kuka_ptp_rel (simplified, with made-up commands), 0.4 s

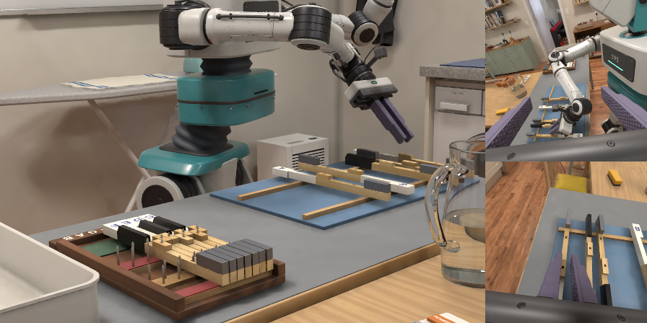R joints 90 -2 -107 96 -130 99 124, 510 1 86, 67 -29 -68, -39 -92 1, 16. L joints 73 51 -16 86 -43 106 -42, 382 221 466, -12 -92 -38, -97 18 -13, 128. Torso joints 312. Base. Camera 970 -1731 423, -45 87 -22, 89 45 -3

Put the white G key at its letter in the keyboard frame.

R: PTP_REL {A1 -0.39, A2 -0.69, A3 -0.21, A4 -0.90, A5 -0.25, A6 -0.09, A7 0.00}
L: PTP_REL {A1 -0.08, A2 0.05, A3 0.05, A4 -0.06, A5 0.03, A6 0.05, A7 -0.08}
